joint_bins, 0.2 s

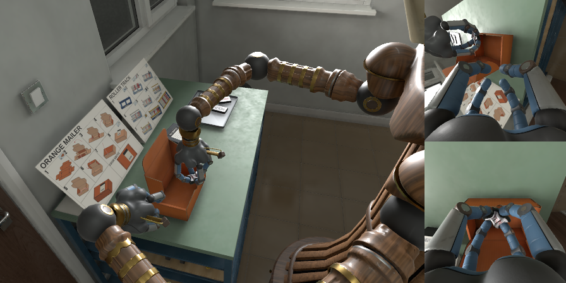R joints 25 89 -91 97 89 -90 30, 674 -12 939, -1 -1 -100, 74 68 -1, 35, tips 0 -26 179, 25 0 178, 0 28 179, -26 0 179. L joints 53 77 -76 85 114 -81 -17, 748 206 1025, -3 -70 -71, -68 53 -50, 34, tips 0 27 178, 26 0 178, 0 -27 179, -27 0 179. Torso joints 266. Base. Camera 410 681 1783, 20 -72 -67, -97 -25 -2

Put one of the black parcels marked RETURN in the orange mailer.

113 127 128 100 127 129 115 26 128 128 128 128 128 128 128 128 128 128 128 128 128 129 128 128 128 128 129 45 128 128 128 128 128 128 128 128 128 128 128 128 126 128 128 128
